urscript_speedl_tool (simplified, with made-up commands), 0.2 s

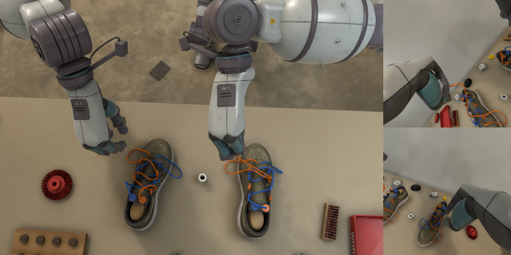R -168 738 187, 26 97 -2, -11 1 -99, 3, tips 21 41 153, 24 75 155, 8 54 93. L 84 689 156, 31 89 -34, 21 28 94, 0, tips 23 -48 133, 28 -65 136, 9 -56 78. Base. Camera 1023, -1 96 27, 100 1 0

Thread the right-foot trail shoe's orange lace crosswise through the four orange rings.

right: speedl(in_tool([-0.049, 0.019, 0.008, 0.19, 0.01, 0.05]), a=5)
right: rq_move(248)
right: set_thumb([0.000, 0.000, 0.000])
right: set_index([0.000, 0.000, 0.000])
right: set_middle([0.000, 0.000, 0.000])
left: speedl(in_tool([0.183, -0.014, 0.127, 0.21, 0.30, -0.10]), a=5)
left: rq_move(255)
left: set_thumb([0.002, -0.005, -0.002])
left: set_index([0.000, 0.000, 0.000])
left: set_middle([0.000, 0.000, 0.000])
set_base([0.000, 0.000, 0.00])
